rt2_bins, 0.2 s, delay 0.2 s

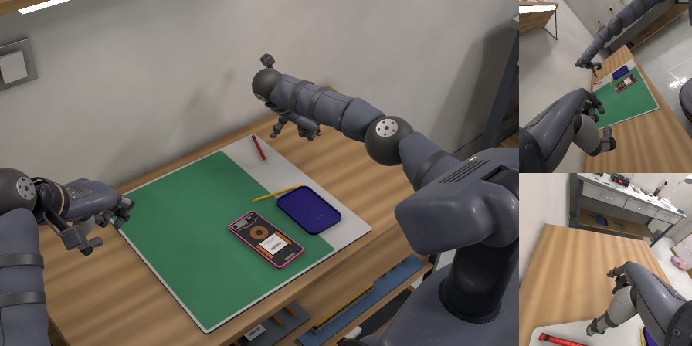R 721 -298 864, 25 -6 -97, -45 -89 -6, 70, tips 15 -12 123, 16 102 125, 6 43 74, -10 40 66, -21 39 59. L 500 299 1067, 7 -13 -99, -23 96 -14, 14, tips 17 -26 107, 17 -68 108, 6 -43 74, -10 -40 66, -21 -39 59. Base. Camera -167 533 1796, 59 -47 -66, -61 -79 2

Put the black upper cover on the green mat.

0 121 138 131 126 130 149 132 128 133 128 127 124 128 128 128 128 128 128 128 128 128 128 128 128 128 128 128 128 216 128 128 128 128 128 128 128 128 128 128 128 128 128 128 128 128 128 128
